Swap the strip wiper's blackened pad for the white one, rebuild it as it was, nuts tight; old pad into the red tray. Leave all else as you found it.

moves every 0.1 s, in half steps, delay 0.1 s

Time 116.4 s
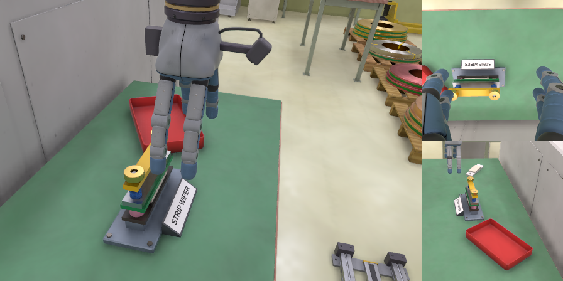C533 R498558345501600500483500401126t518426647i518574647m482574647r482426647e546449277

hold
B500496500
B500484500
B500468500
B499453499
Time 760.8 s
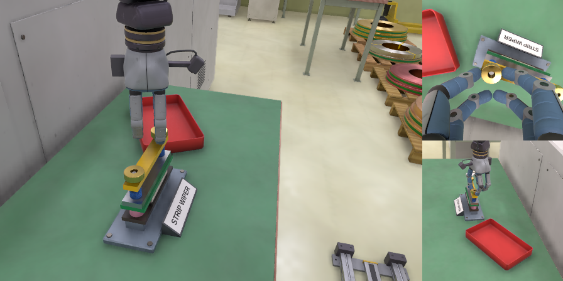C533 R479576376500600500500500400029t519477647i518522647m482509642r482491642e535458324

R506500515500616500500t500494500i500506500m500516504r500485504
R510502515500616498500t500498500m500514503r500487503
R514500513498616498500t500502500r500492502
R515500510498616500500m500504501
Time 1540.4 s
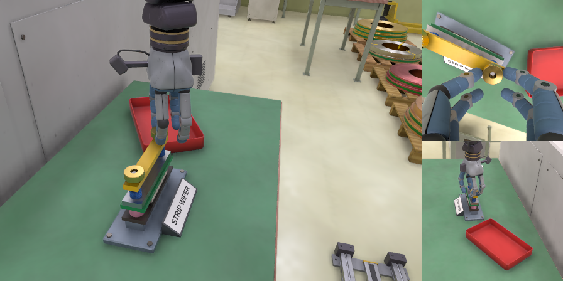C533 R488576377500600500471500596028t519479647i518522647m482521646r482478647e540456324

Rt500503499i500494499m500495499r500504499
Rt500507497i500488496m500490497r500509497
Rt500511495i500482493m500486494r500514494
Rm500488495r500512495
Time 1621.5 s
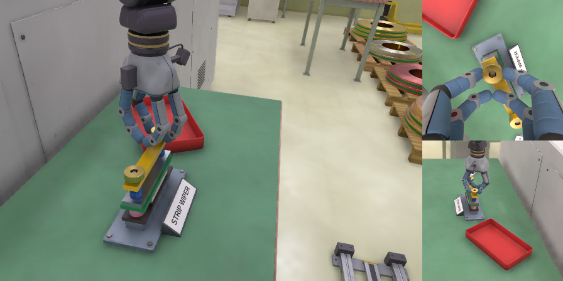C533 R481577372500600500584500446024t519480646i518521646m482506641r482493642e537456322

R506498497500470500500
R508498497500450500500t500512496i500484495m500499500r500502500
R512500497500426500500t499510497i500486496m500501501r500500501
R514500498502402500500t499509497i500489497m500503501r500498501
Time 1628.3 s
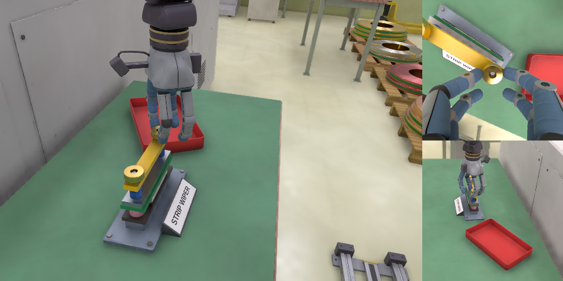C533 R487576378500600500460499592028t518479647i518523647m482522647r482477646e540456324

Ri500500499r500504500
Rt500505499i500493498m500495498r500505499
Rt500510497i500487495m500490496r500510496
Rt500513496i500482494m500486494r500514495
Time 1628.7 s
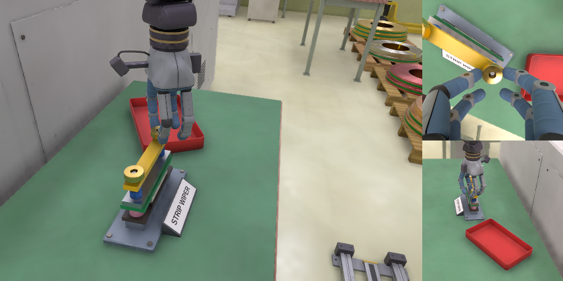C533 R487576378500600501460499592026t518479647i518521647m482517646r482482646e540456324

R498500500500494500500r500511496
R498500502500486500500t500513496i500481494m500492498r500508498
R496500504500470500500r500503499
R495500507500450500500t500512496i500483494m500498500r500502499
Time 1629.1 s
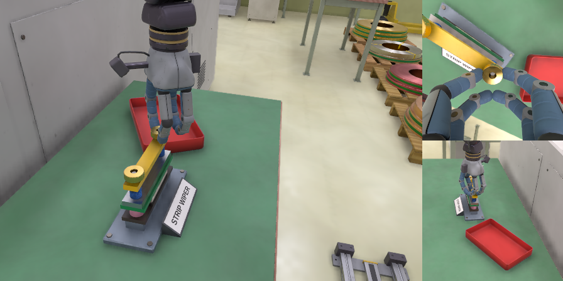C533 R487576378500600500454500589024t518480647i518520646m482506642r482493642e540456324

R493500507500426500500t500510497i500485495m500501500r500499500
R489500509500404500500t500508497i500489496m500503501r500497501
R487500508502390500500t500506498i500491497m500505502r500495502
R485500508502386500500t499505498i500492498m500505502r500495502
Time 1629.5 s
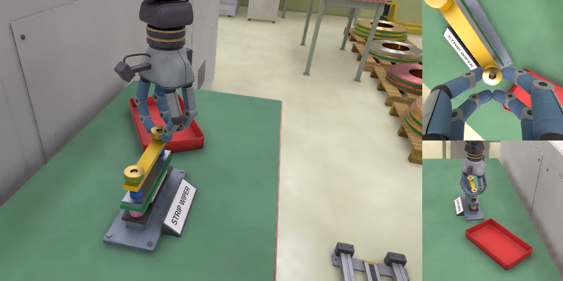C533 R486576379500600500420500560024t519480647i518520647m482507642r482491643e539457325

R485498506502384500500
R484500502500384500500t499507498i500490497m500500499r500500499
R484500500502386502500t499510497i501488496m500496498r500504498
R483500494500386500500i501487496
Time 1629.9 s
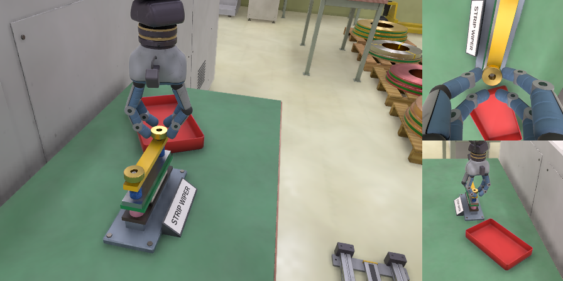C533 R482576380500600500403500474025t519480647i518520647m482511644r482488644e536458326

R485500490502384500500t500511496i501484494m500495498r500505498
R485500490502384500500i501485495
R490498485500386502500i501486495m500499500r500501500
R492500485500386502500t499510497i501487496
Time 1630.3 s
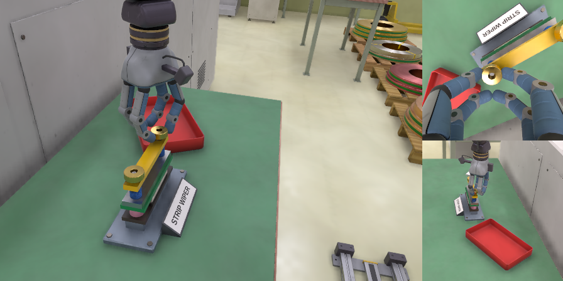C533 R480576378501600500443500418024t519480647i518519646m482506642r482492642e535458325

R496500482500384500500i501488496m500501501r500499501
R500500482502384500500i501488496
R500500484502396502500t498509497i502490497m500502501r500498501
R505498487500416500500t499508497i502490497m500503501r500497501
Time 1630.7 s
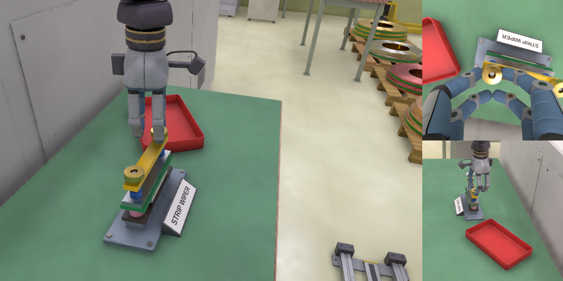C533 R479576375500600500519500402024t519480647i518520646m482507643r482491643e535458323

R503500492500444500500t499507497i502492497m500504501r500496501
R500500496500474500500t499507498i502492498
Rt499508498i502490497m500501500r500499500
R500500500t499511496i502486495m500495498r500505498
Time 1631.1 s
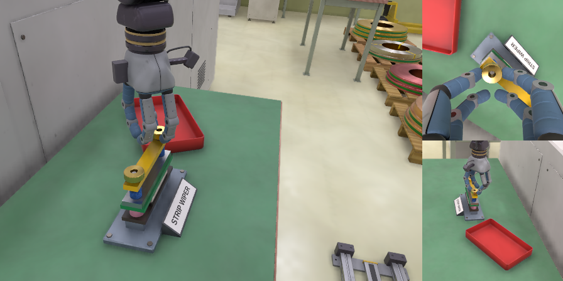C533 R479576373500600500558500419025t519479647i518520647m482511644r482488644e536457322

Rt500512495i502483494m500493497r500507497
R500500500500502500500t500506498i501492497m500497499r500503499
R500500500500508500500t500499500i500501500m500504501r500496501
R498500502500520500500m500505502r500495502
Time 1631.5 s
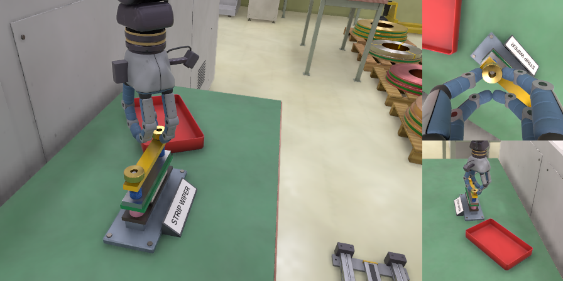C533 R479576373500600500557500418024t518480647i518520646m482507642r482492642e536457322

R498500504500536500500t500499500i500501500m500505501r500495501
R497500508500560500500i500501500m500504501r500496501
R497500512498588500500t500499500i500501500
R498500516498606500500t500496500i500505500m500506501r500494501
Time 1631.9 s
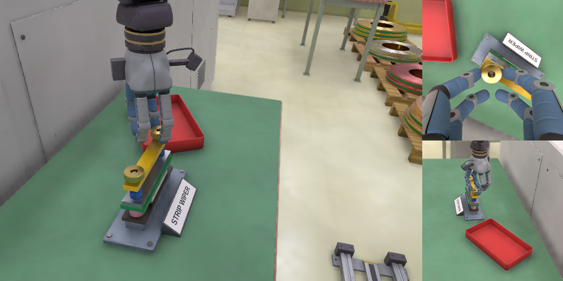C533 R479576374500600501528501404029t518477647i518522647m482512644r482486644e535457323

R502500518498614500500t500492500i500507500m500512502r500489502
R504500518500616500500t500494500i500505500m500513502r500489502
R508500515500616498500t500498500i500503500m500510502r500491502
R512500513498616498500m500506501r500495501
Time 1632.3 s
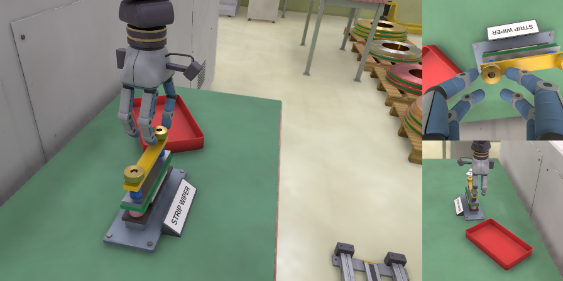C533 R479576378500600500451500413041t518470647i518528647m482523646r482476646e535458325

R514500513498616500500
R515500510500616500500
R517500504500616500500
R518502500500616500500
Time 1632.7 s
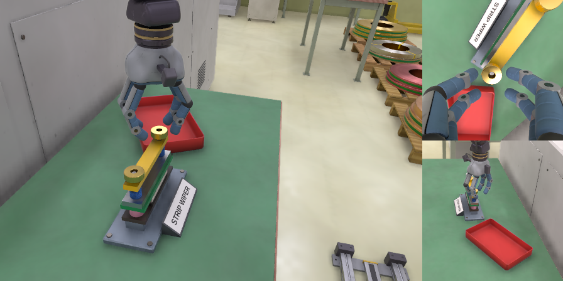C533 R482576380500600500406500466041t518471647i518528647m482527646r482473646e536458326

R518500498498616500500
R516500496498616500500
R515500492498616500500
R513500488500616500500
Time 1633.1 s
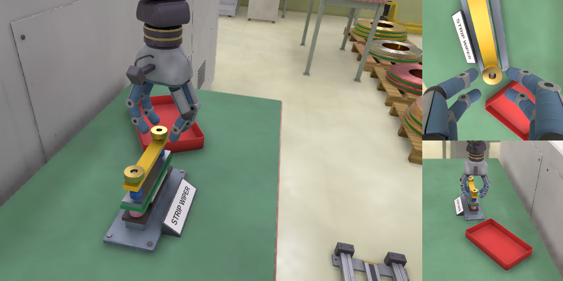C533 R486576379500600500416500554041t518471647i518528647m482527646r482473646e539457325

R511500487500616500500
R508500483498616498500
R504502481498616498500
R500500482500616500500
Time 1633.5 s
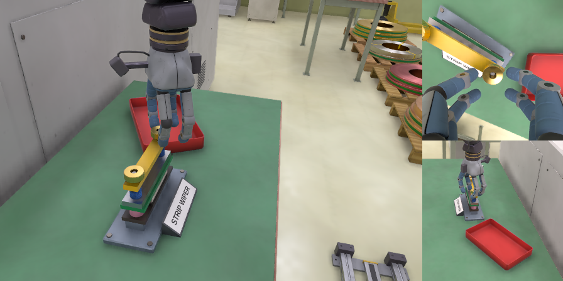C533 R488576377500600500481500598041t518471647i518528647m482527646r482473646e540455323

R496500482500616500500
R494500485498616500500
R490500487498616500500
R488500487500616500500
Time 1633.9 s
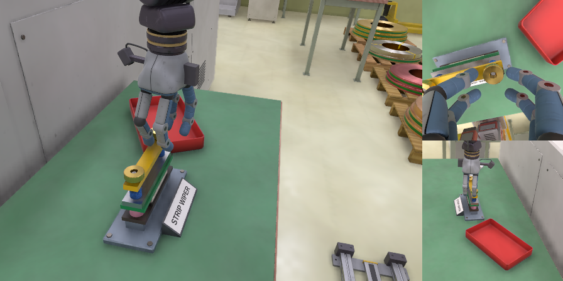C533 R487576373500600500550500587041t518471647i518528647m482527646r482473646e540455322

R485500490500616500500
R483500494498616500500
R482500498498616500500
R482500500498616500500
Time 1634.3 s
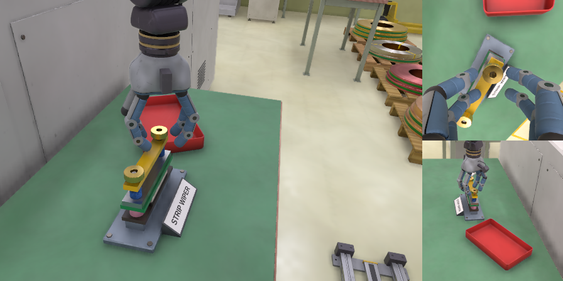C533 R484576371500600500599500513041t518471647i518528647m482527646r482473646e538455321

R484500502500616500500
R488500503500592500500
R492500503500548500500
hold
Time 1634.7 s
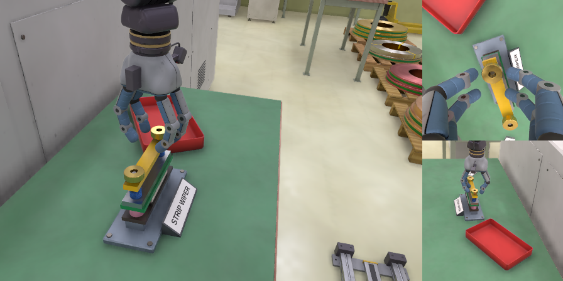C533 R481576372500600501584501446041t518471647i518528647m482527646r482473646e537456321

hold
hold
Rt500504500i500496500m500497501r500503501
Rt500506500i500495500m500496501r500504501
Rt500506500i500495500m500495500r500505500
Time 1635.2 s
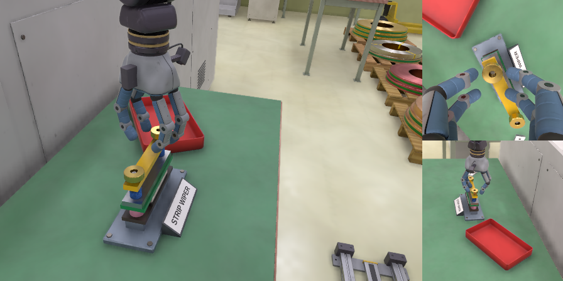C533 R481576372500600501583501445037t518473647i518527647m482526647r482474647e537456321

Rt500506500i500495500m500494500r500506500
Rt500505500i500495500m500494500r500506500
Rt500502499i500498499m500497499r500503499
Rt500506497i500492497m500493497r500507497
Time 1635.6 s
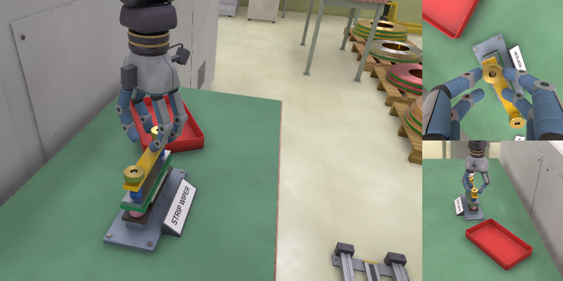C533 R481576372500600501583501445027t518479647i518522647m482520647r482480647e537456321

Rt500510496i500486495m500488495r500512495
Rt500512496i500483494m500486495r500514495
Rt500512496
R502500500500496500500t500513496i500483494r500506498
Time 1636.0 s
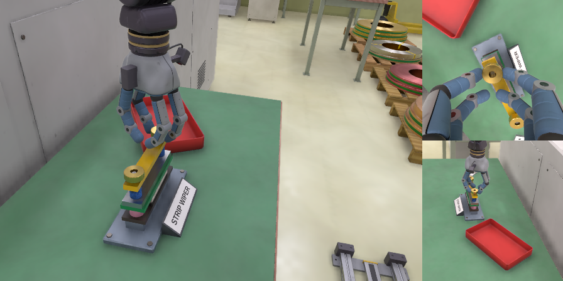C533 R481576372500600500584501445024t518480646i518521646m482508642r482492642e537456321

R502500500500486500500
R506500497500470500500t500512496
R508500497500450500500t500511496i500485495m500499500r500501500
R512500497500426500500t500510496i500486495m500500501r500500501
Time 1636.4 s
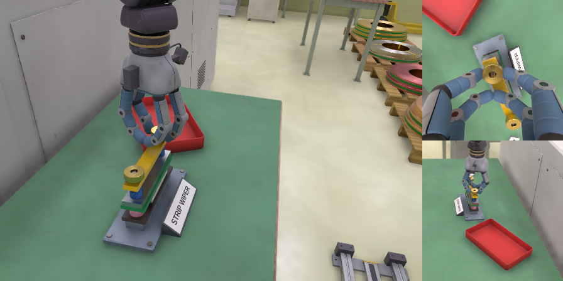C533 R481576372499600500591501458024t519480646i518520646m482507642r482493642e537456321

R516500496500402500500t500509497i500488497m500501501r500499501
R516500500502388500500m500501500r500499500
R516500502502382500500t499509497i500489497m500502500r500499500
R517500508502382500500t499508498i500490497r500498501
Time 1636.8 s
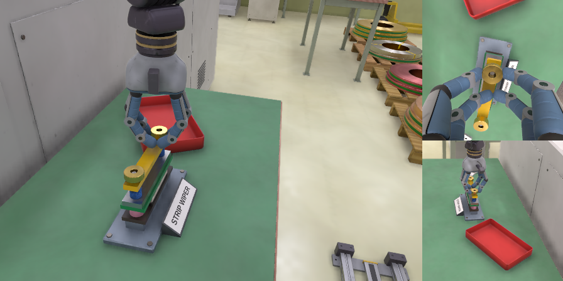C533 R484576371500600500597500524024t519480646i518521647m482508643r482492643e539455321

R515498510500380500500t499507498m500503501r500497501
R512500515500380500500
R508500515502382500500i501490497
R506500517502382500500i501490497
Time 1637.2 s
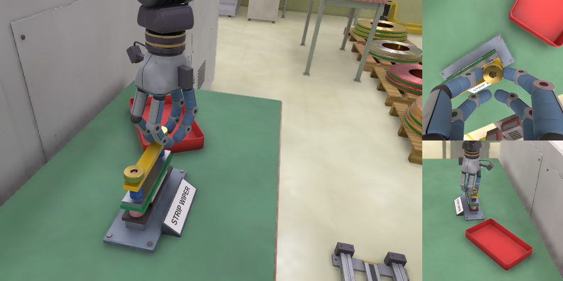C533 R487576374500600500548500588025t519480647i518521647m482511643r482490644e540455322

R502498518500380500500i501490497
R498500518500380500500i501490497
R498500516500382500500i501490497
R492500515502382502500
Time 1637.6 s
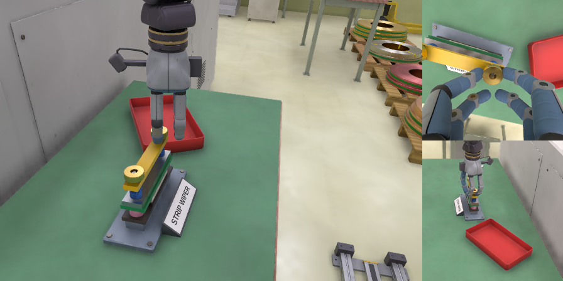C533 R488576377500600500477500597025t519480647i518521647m482511644r482489644e540456323

R489500513502382500500
R485500512502380500500
R483500508500380500500
R485498508500382500500
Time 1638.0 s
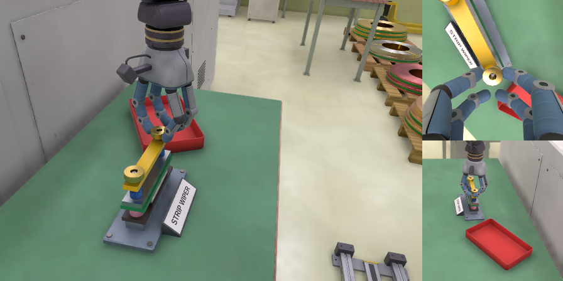C533 R485576379500600500408500540024t519480647i518521646m482511644r482489644e538457325

R482500502500382500500t499506498i501492498m500501501r500499501
R482500498502382502500t499507498i501491497r500499500
R481500494502380502500i501490497m500499500r500501500
R485500490502380500500i502490497m500499499
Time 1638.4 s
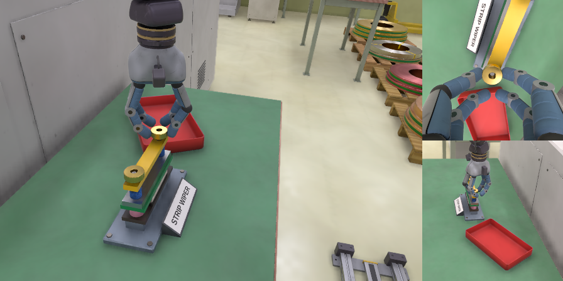C533 R482576380500600500408500460024t519480647i518520646m482512644r482489644e536458325

R485500490502382500500i502492497
R490500485500382500500i502492498m500501500r500499500
R490498485500382502500i502493498
R496500480500382500500t499506498i502494498m500503501r500497501
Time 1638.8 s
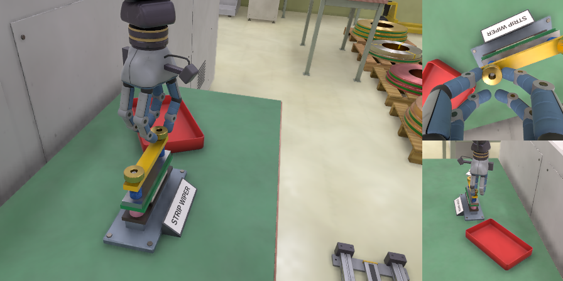C533 R479576378500600500458500409025t519479647i518520646m482511643r482490644e535458325

R500500480502382500500i502494498
R502500482502392500500t500508497i502492497m500500501r500499500
R505500487500414500500t500509497i502491497m500497499r500503499
R505500491500446500500t500511496i502488496m500495498r500505498
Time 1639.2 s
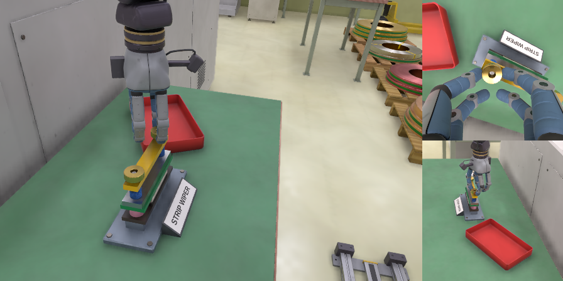C533 R479576374500600501543501410025t518479647i518521646m482513645r482487644e536457322

R504500496500474500500i502487496m500495498r500505498
Ri502488497
Ri502489497m500499500r500501500
Rt499509497i502490497m500501500r500499500
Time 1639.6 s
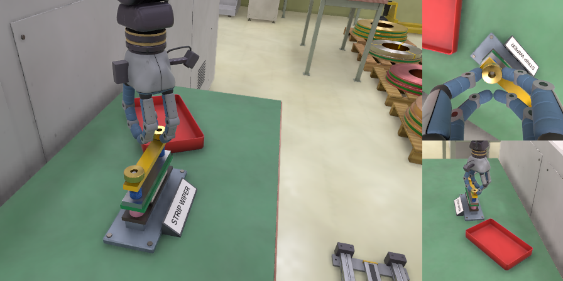C533 R480576373500600500558500419024t519480647i518520646m482508643r482492643e536457322

R500500500500504500500t500505498i501495498m500501500r500499500
R498500500500510500500t500501500i500500499m500500499r500500499
R498500502500522500500t500499500i500501500m500501500r500499500
R496500504498536500500
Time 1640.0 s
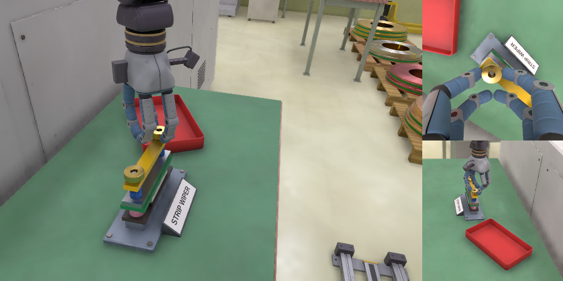C533 R479576373500600501552500415027t519478647i518521646m482508642r482492642e536457322

R497500508498560500500i500501500
R498500514500588500500t500499500i500501500m500502501r500498501
R500500516500606500500t500496500i500505500m500506501r500494501
R500500518498614500500t500492499i500508500m500514502r500485502
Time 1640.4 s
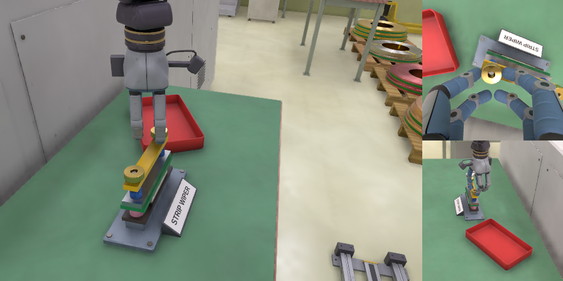C533 R479576376500600500500500400030t519476647i518522646m482511643r482490643e535458324

R504500518498616500500t500495499i500506500m500515503r500485503
R508500517500616500500t500498500m500513503r500487503
R512500513500616500500t500501500
R513500511498616500500m500504501r500496501
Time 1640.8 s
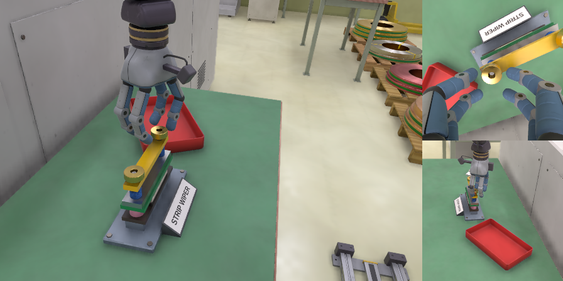C533 R480576379500600500427500431041t519471647i518528646m482526646r482474646e536458325

R515500508498616500500
R517500506498616498500
R518500502498616498500m500501500
R518502498500616500500
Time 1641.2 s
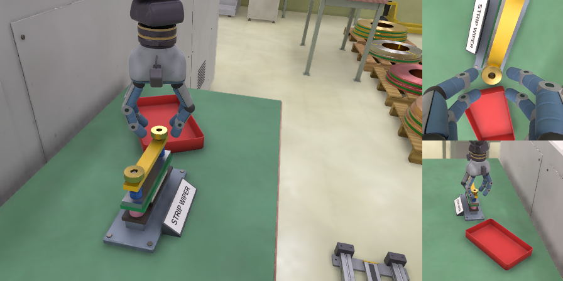C533 R484576380500600500400500506041t519472647i518528646m482527647r482473647e537458326

R515500494500614500500
R515500492500614500500
R513500488498616500500
R511500487498616500500
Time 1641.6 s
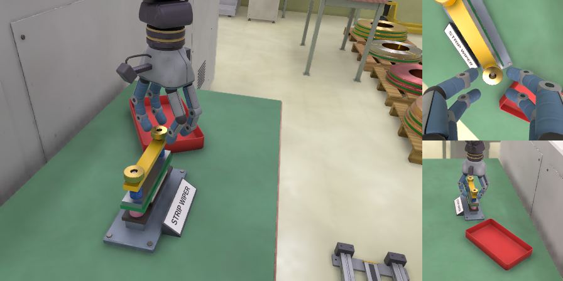C533 R487576379500600500435500576041t519472647i518528646m482528647r482473647e539456324

R507500487498592500500
R503500494500548500500
hold
R500500500
